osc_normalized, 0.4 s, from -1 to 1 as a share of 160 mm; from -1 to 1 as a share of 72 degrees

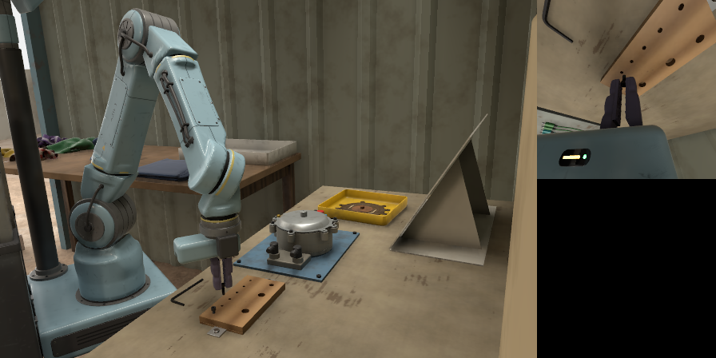R 181 -361 58, 0 0 -100, 99 -15 0, 7. Base. Camera -103 -985 405, 51 83 -24, 85 -53 -4

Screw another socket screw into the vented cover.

[0.453, 0.333, 0.190, 0.005, 0.056, 0.106, 1.00, 0.000, 0.000, 0.000]
